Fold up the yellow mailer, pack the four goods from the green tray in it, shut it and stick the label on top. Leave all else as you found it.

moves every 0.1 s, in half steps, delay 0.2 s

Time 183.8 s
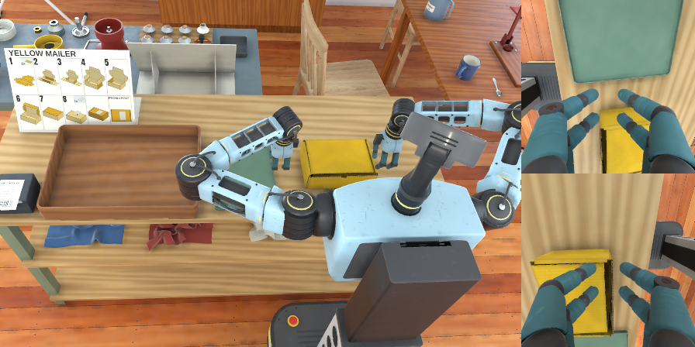C553 R626778480499600501508501400029t518477631i519523631m481523631r481479631e694700452 L539775471499599517492483598024t519520631i519480631m481480631r481520631e481725413

R534494505t500496502i500505502m500505502r500493502
R514498502
Rm500509503
hold
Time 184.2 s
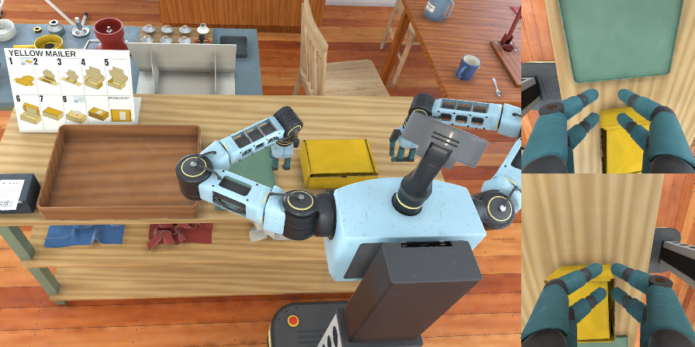C553 R639775483499600500508500400014t518483630i519514629m481514629r481487629e703700445 L539775471498599517492483598024t519520631i519480631m481480631r481520631e481725413

R500498498
B500502500
B499507500
B498514500
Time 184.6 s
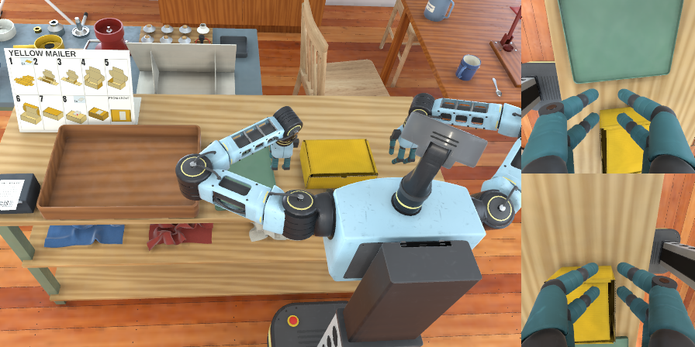C553 R639775483500600500508500400023t518480631i519519631m481520631r481480631e703700445 L539775471498599517492483598024t519520631i519480631m481480631r481520631e481725413

B496522500
B495531501
B494538501
B493545501
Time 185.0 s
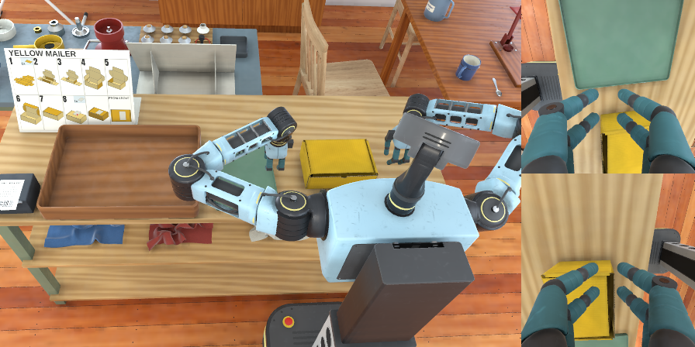C553 R633775482500600500508500400023t518480631i519519631m481520631r481480631e698700444 L533775470498599517492483598024t519520631i519480631m481480631r481520631e476725412

B492550500
B491556501
B490561501
B489565501
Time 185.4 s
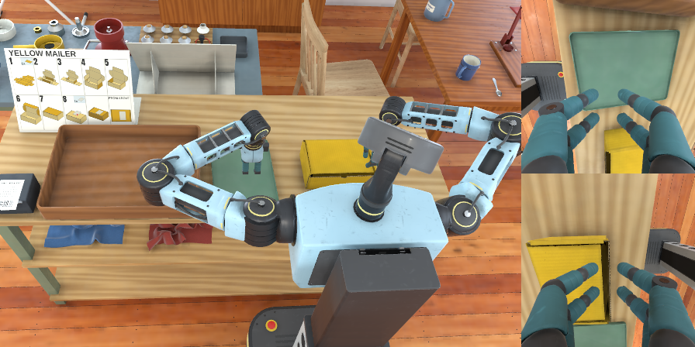C553 R614775477500600500508500400023t518480631i519519631m481520631r481480631e680700440 L514775465498599517492483598024t519520631i519480631m481480631r481520631e458725407

B489567501
B489569501
B489571501
B489571501
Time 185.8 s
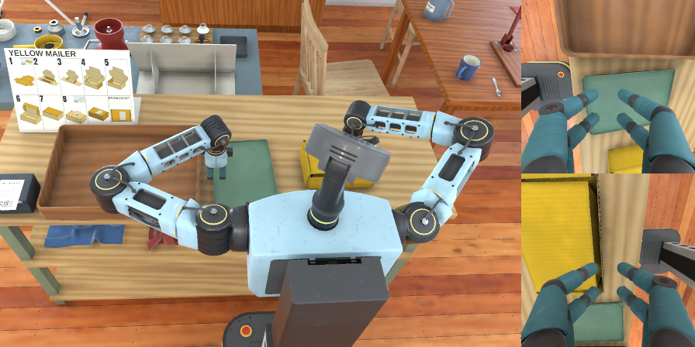C553 R587775471500600500508500400023t518480631i519519631m481520631r481480631e655700434 L486775458498599517492483598024t519520631i519480631m481480631r481520631e432725400

B489571501
B489569501
B489566501
B489562501
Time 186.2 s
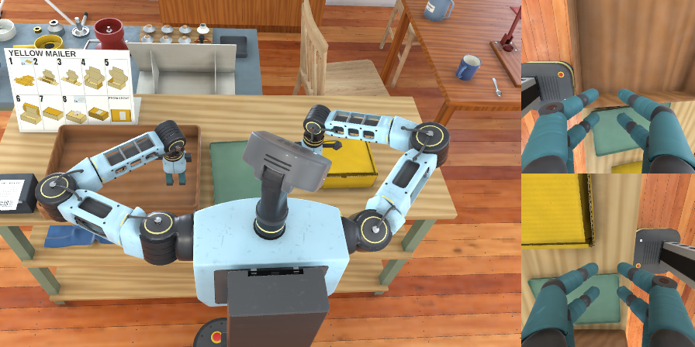C553 R557775464500600500509500400023t518480631i519519631m481520631r481480631e625700427 L457775451498599517491483598024t519520631i519480631m481480631r481520631e403725393

B490559501
B491554500
B493548500
B494541500
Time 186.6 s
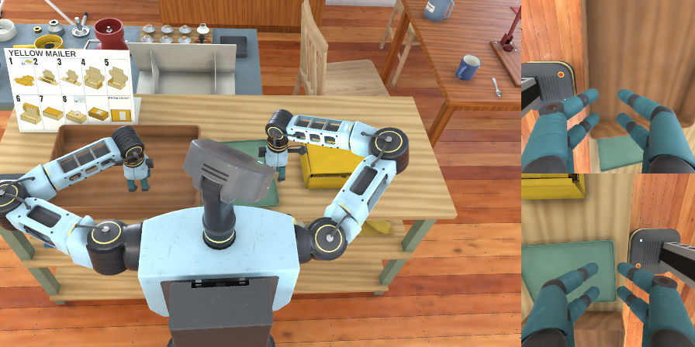C553 R532775457500600500509500400023t518480631i519519631m481520631r481480631e599700421 L432775444498598517491483598024t519520631i519480631m481480631r481520631e378725386

B495534501
B495527501
B497519500
B498511500
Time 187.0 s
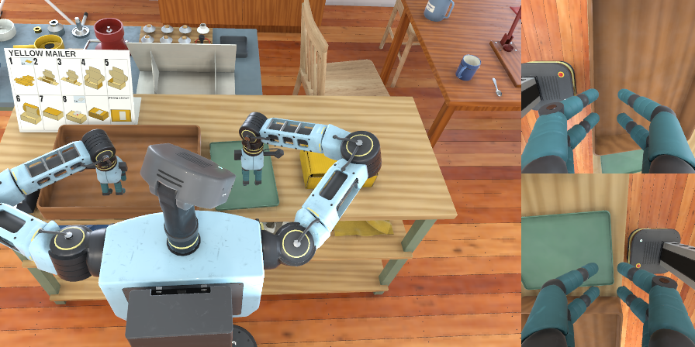C553 R516775454500600500509500400023t518480631i519519631m481520631r481480631e582700417 L415775441498599517491483598024t519520631i519480631m481480631r481520631e360725382

hold
hold
hold
hold
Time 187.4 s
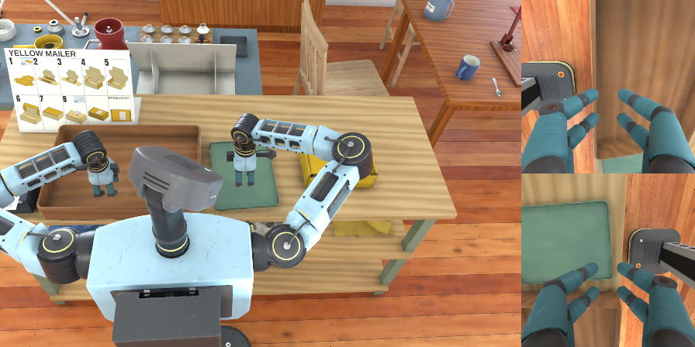C553 R512775453500600500509500400023t518480631i519519631m481520631r481480631e577700415 L412775439498599517491483598024t519520631i519480631m481480631r481520631e355725380

hold
L483500493504500501500
L465500491506500501500
L434502484512500502500
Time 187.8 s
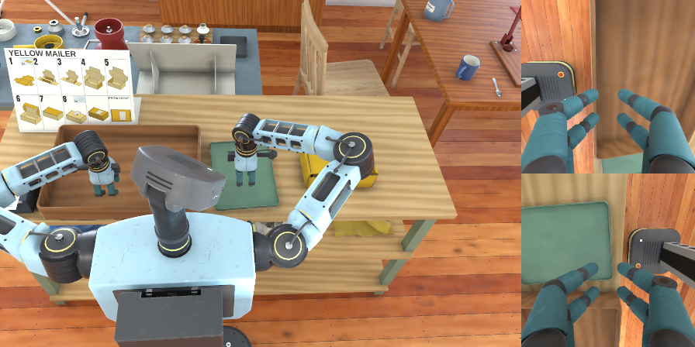C553 R512775453500600500509500400023t518480631i519519631m481520631r481480631e577700416 L412775439498598517491483598024t519520631i519480631m481480631r481520631e355725380

L404502478518500501500
L375504471524500502500
L357504467526498502500
L349504466528498504500
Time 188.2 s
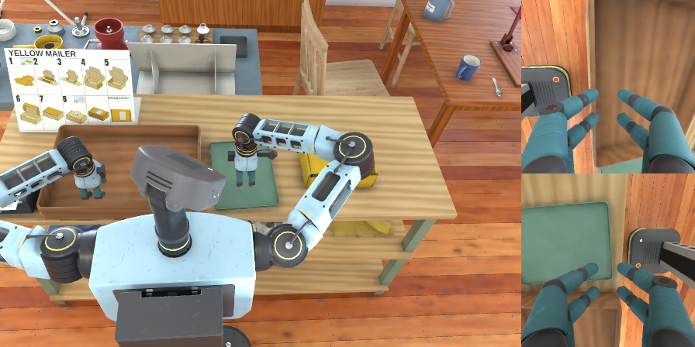C553 R512775453500600500509500400023t518480631i519519631m481520631r481480631e577700416 L400776437498597525491475596024t519520631i519480631m481480631r481520631e351723369

L347504465528498504500e518466351
L347504465530500504500
L347504465530500504500
L347504465530498504500
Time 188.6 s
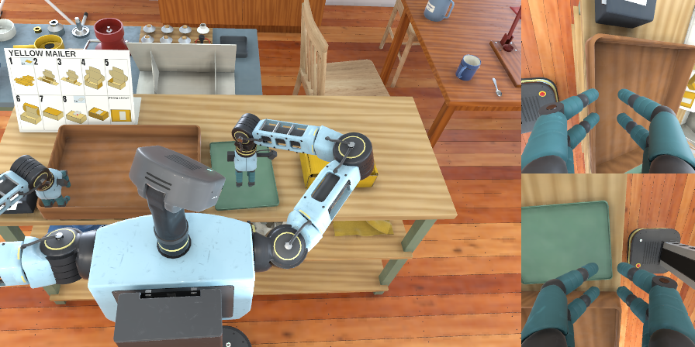C553 R512775452500600500509500400023t518480631i519519631m481520631r481480631e577700416 L374777432497592540491460591024t519520631i519480631m481480631r481520631e350717341

L349504466528498504500e533490428
L357504467526498504500e526500445
L373504471524498504500e517512464
L400502477520498503500e512512475
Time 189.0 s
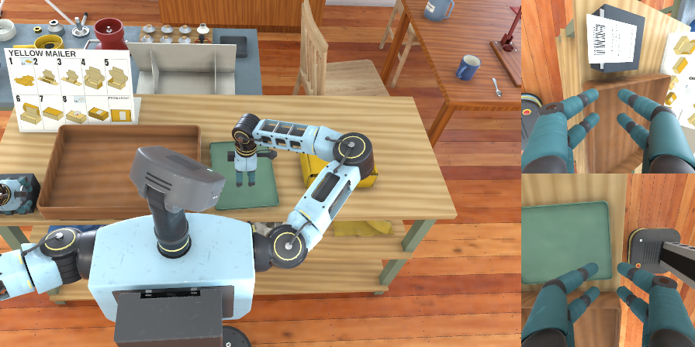C553 R512775452500600500509500400023t518480631i519519631m481520631r481480631e577700416 L348778427495584555491445583024t519520631i519480631m481480631r481520631e356713324

L430502484514498504500e506510487
L463500489508500503500e503506494
Le500502500
L498498498
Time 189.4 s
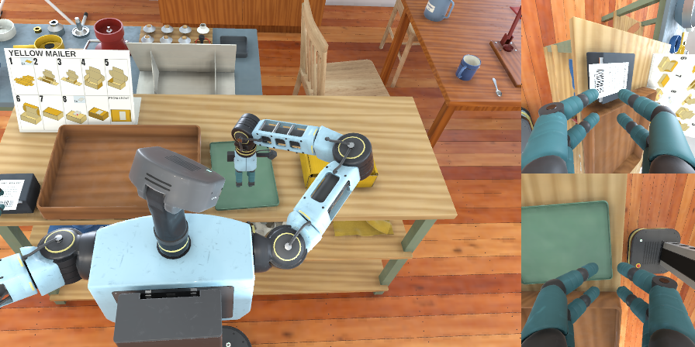C553 R512775452500600500509500400023t518480631i519519631m481520631r481480631e577701416 L331778423494577563491436577024t519520631i519480631m481480631r481520631e359715319

hold
hold
L499524506
L498548514500502500500
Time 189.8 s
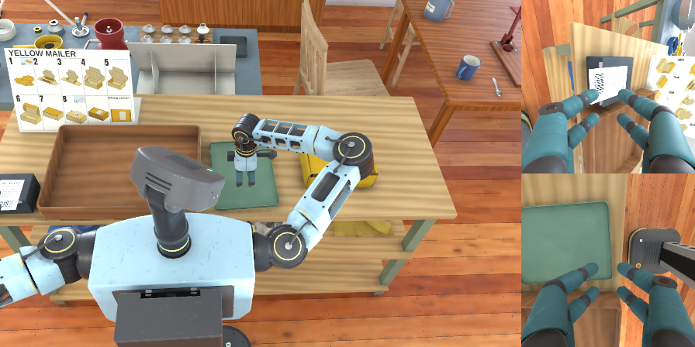C553 R512775453500600500509500400023t518480631i519519631m481520631r481480631e576700416 L330778423493576564492436576024t519520631i519480631m481480631r481520631e359715319

L497572522
L497578522500502500500
L498572516
L499558510e485516530
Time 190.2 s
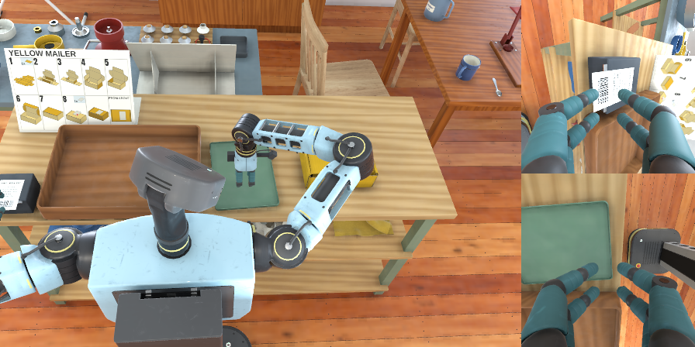C553 R512775452500600500509500400023t518480631i519519631m481520631r481480631e576700416 L329787426494577564493436576024t519520631i519480631m481480631r481520631e357716322

L500536512
L501518522
L500506526
L500502526t500495500i500504500m500505500r500496500
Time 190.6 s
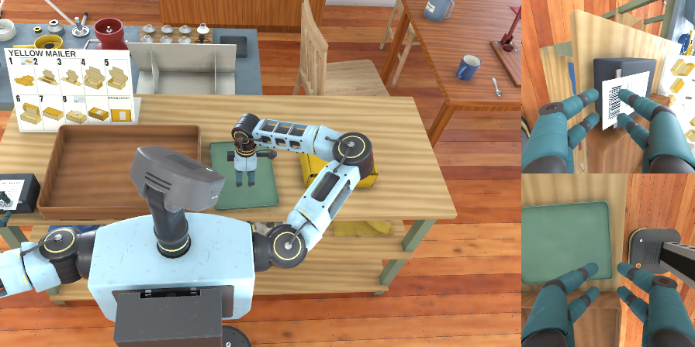C553 R512775452500600500509500400023t518480631i519519631m481520631r481480631e577700416 L329796429495576564493436576024t519520631i519480631m481480631r481520631e354719328

L500498516
Lt500495500i500504500
L503494496t500495500i500504500m500505500r500496500
L503494494t500495500i500504500m500504500r500496500
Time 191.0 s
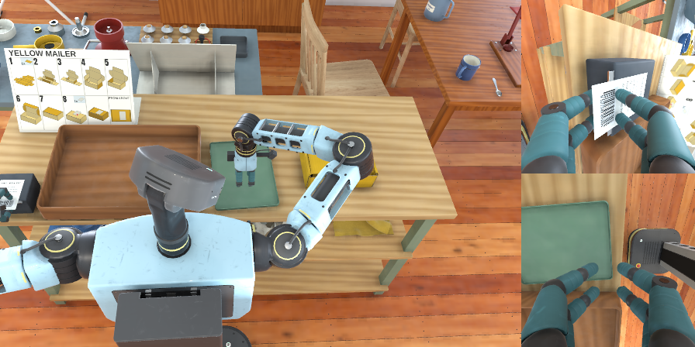C553 R512775453500600500509500400023t518480631i519519631m481520631r481480631e576700416 L328797433494577564493436576018t519517631i519482631m481483631r481518631e353719333

L503494494t500495500i500504500m500504500
L501494494t500495500i500504500m500505500r500496500
L501494494t500495500i500504500r500496500
L501494494t500501500i500504500m500505500
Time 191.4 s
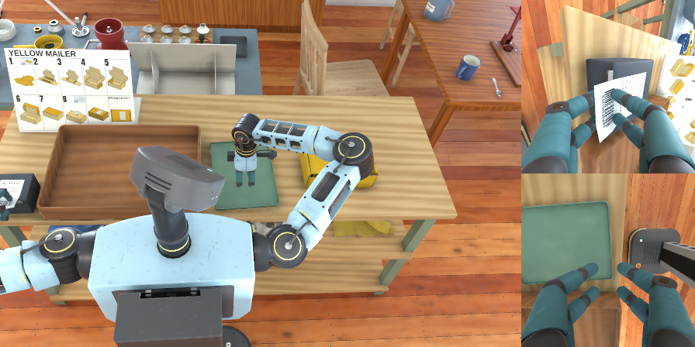C553 R512775452500600500509500400023t518480631i519519631m481520631r481480631e576700416 L329796433494577564493436576007t519511631i519487631m481488631r481514631e353719332

L503494494i500504500m500505500r500496500
L503494494i500504500m500505500r500496500
Li500504501m500499500
L503494496t500495498i500506498m500507497r500494498
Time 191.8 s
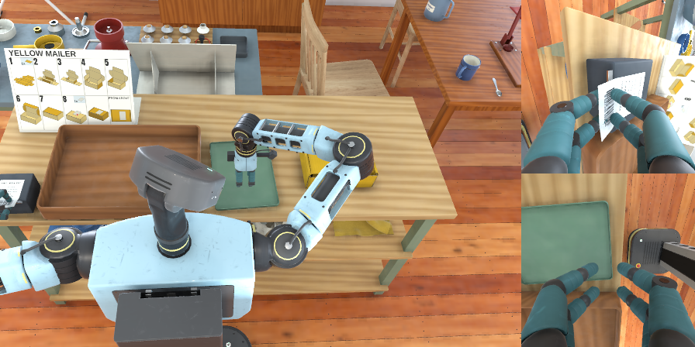C553 R512775453500600500509500400023t518480631i519519631m481520631r481480631e576700416 L329796432494577564493436576003t519511631i519491631m481493631r481510631e353719331

Lt500484493i500521488m500523487r500478488
L503494496t500475486i500532475m500535474r500466476
L503490496t500474483i500534471m500536470r500462470
L503486494i500533473m500534471
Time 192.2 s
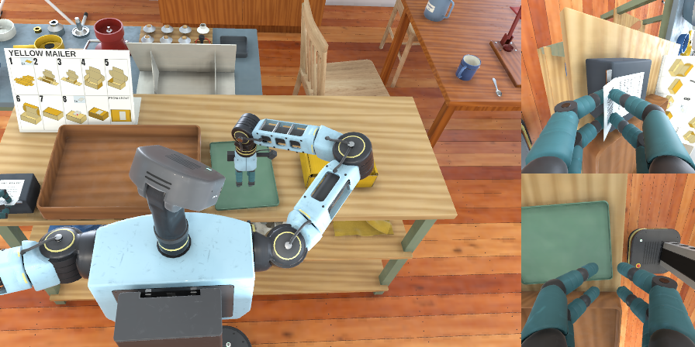C553 R512775453500600500509500400023t518480631i519519631m481520631r481480631e577700416 L329795432494576564493436576000t519508630i519496630m481496630r481508631e353719331

L501478496t500476485
L500470500i500532474
L501460504
L501450506
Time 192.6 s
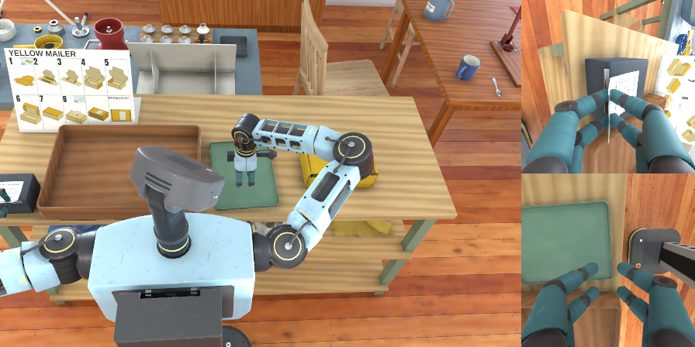C553 R512775452500600500509500400023t518480631i519519631m481520631r481480631e576700416 L329793431494577564493436576000t519507629i519497629m481498630r481507630e353719330

L503440508
L501430508
L501412506e506500485
L501398504e506502485
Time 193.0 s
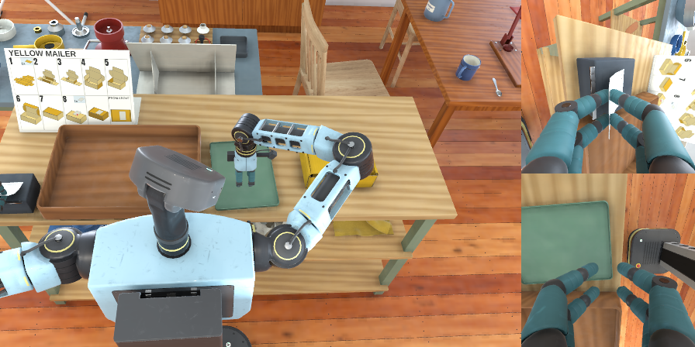C553 R512775452500600500509500400023t518480631i519519631m481520631r481480631e576700416 L328784433494577564493436576000t519507629i519497629m481498630r481507630e354718328

L502404500
L502420498
L502452498
L502476500
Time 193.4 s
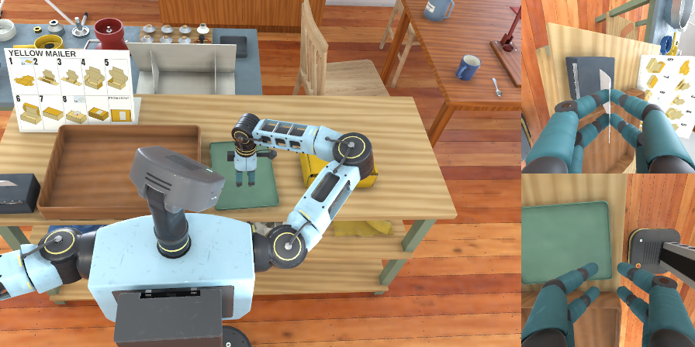C553 R512775453500600500509500400023t518480631i519519631m481520631r481480631e576701416 L328768433494577564493436576000t519507629i519497629m481498629r481507630e355717326

hold
hold
hold
L518498505
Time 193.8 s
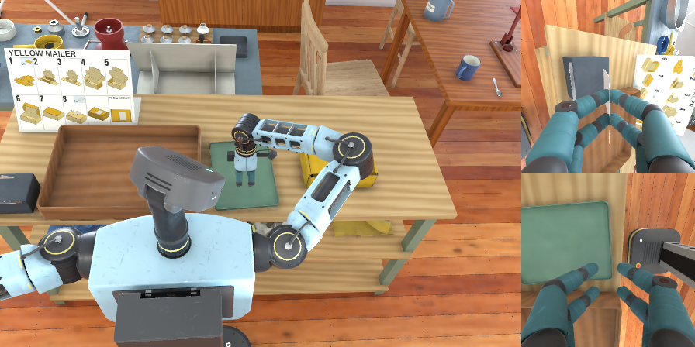C553 R512775453500600500509500400023t518480631i519519631m481520631r481480631e576701416 L328764434494577564493436576000t519507629i519497629m481498629r481507630e355717326

L537500511502500500500
L567500526504500501500
L593502538506500501500m500533473r500463470
L620502550506500501500e488502527
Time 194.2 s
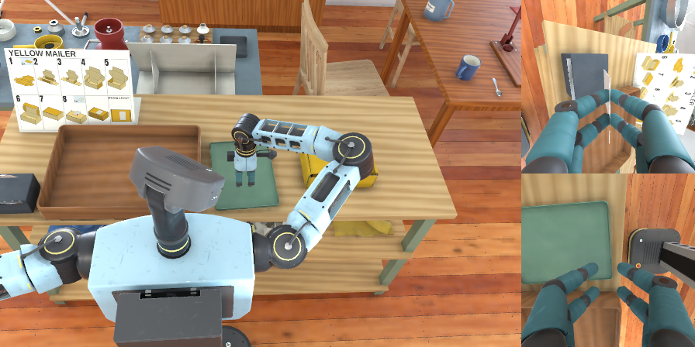C553 R512775452500600500509500400023t518480631i519519631m481520631r481480631e576700416 L332764435494576564493435576000t519507629i519497629m481498629r481507630e355717326

L635504556508502501500e484508540
L645504558508502499500
L647504558508502499500
L649504558508500499500
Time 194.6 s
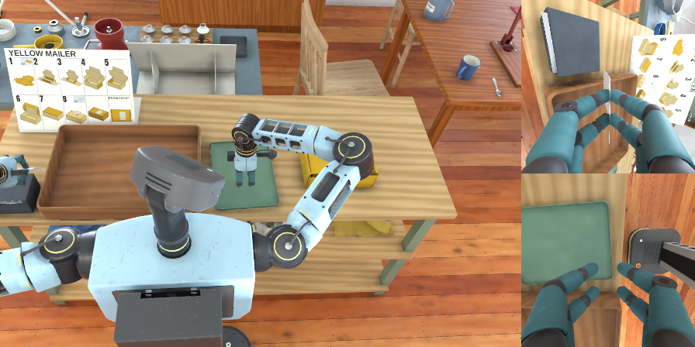C553 R512775453500600500509500400023t518480631i519519631m481520631r481480631e576700416 L351765444493574567494433574000t519507629i519497629m481498629r481507630e354717330

L649502558508500499500
L650502552508500499500
L651504545508500499500i500531475r500463469
L655504533510500499500
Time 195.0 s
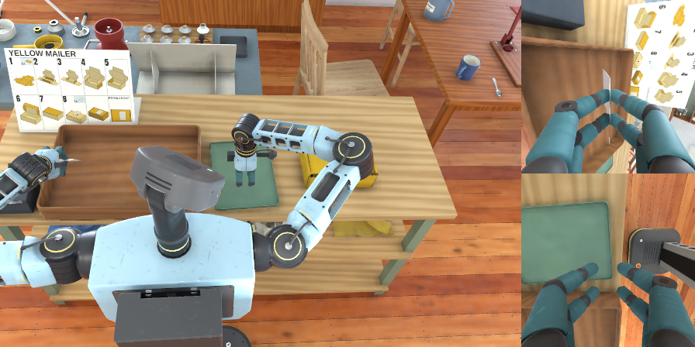C553 R512775453500600500509500400023t518480631i519519631m481520631r481480631e576700416 L376766454494571570494430571000t519507629i519497629m481498629r481507630e350719343

L656504525510500501500e518528636
L657504519510500501500e535528645
L657504517508500501500e549528649
L658504513508500499500e571530650
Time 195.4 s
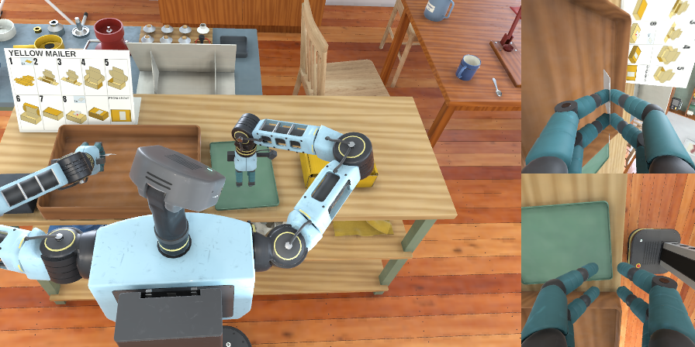C553 R512775453500600500509500400023t518480631i519519631m481520631r481480631e576700416 L402767461493567574494426567000t519507629i519497629m481498629r481507630e350723365

L658504509508500499500e586532644
L659504503508500499500e603530637
L660504497508500499500
L659504491508502501500
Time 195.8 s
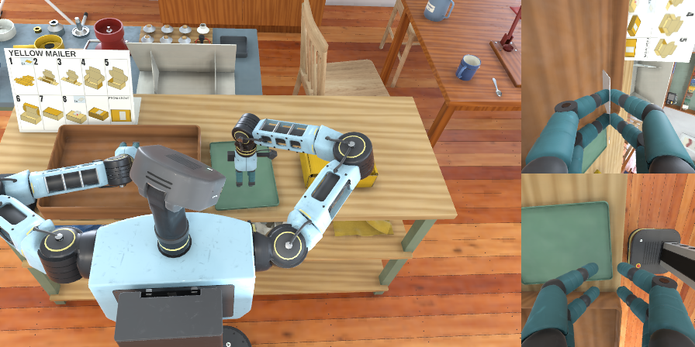C553 R512775453500600500509500400023t518480631i519519631m481520631r481480631e576700416 L429768464492564577494423563000t519507629i519497629m481498629r481507630e360728390

L658506487508502501500e641504600
L647506487508502501500e641472586
L633502487508500499500e637448569
L603502489e608444546
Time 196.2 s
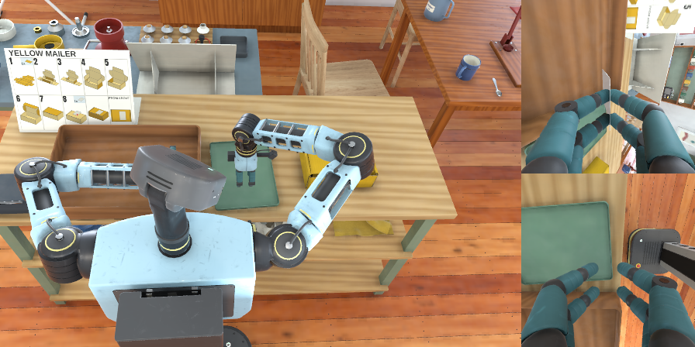C553 R512775453500600500509500400023t518480631i519519631m481520631r481480631e577700416 L456769463492560579494420560000t519507629i519497629m481498629r481507630e382733411

L572500490504502499500e583454526
L537500493e543470512
L515498496500500500500
hold
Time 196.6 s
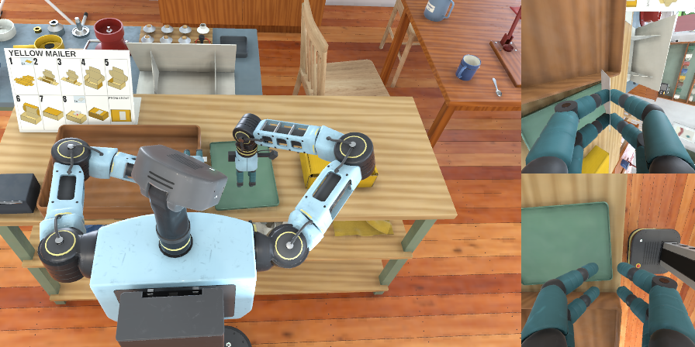C553 R513775453500600500509500400023t518480631i519519631m481520631r481480631e577700416 L474770462492557582494418557000t519507629i519497629m481498629r481507630e402724420

hold
hold
Li500531476r500462468
hold
L496500497
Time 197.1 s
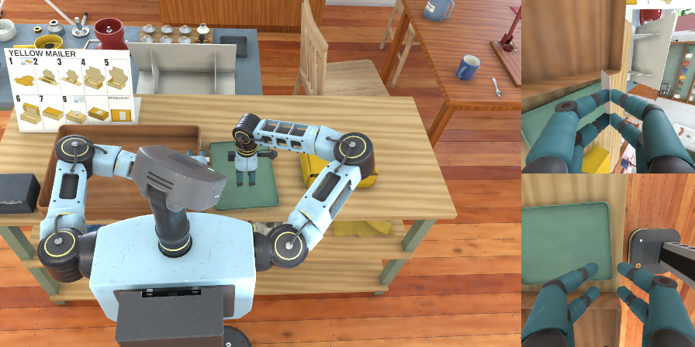C553 R512775453500600500509500400023t518480631i519519631m481520631r481480631e577700416 L475769462491557581494418557000t519507629i519497629m481498629r481507630e405722421

L494498497
hold
hold
hold
hold
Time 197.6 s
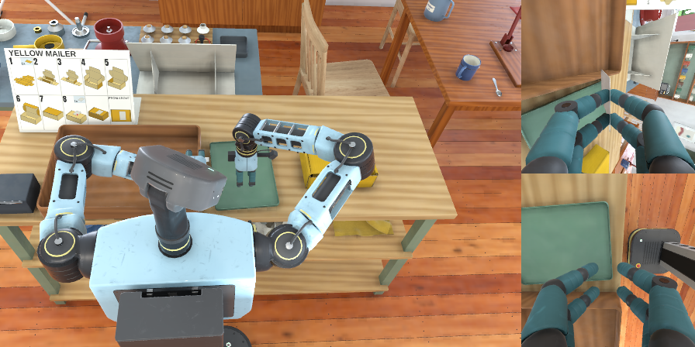C553 R512775453500600500509500400023t518480631i519519631m481520631r481480631e577700416 L474769462491558581494418557000t519507629i519497629m481498630r481507630e404722421

B501496500
B502490500
B503482500
B504474500
B505466500
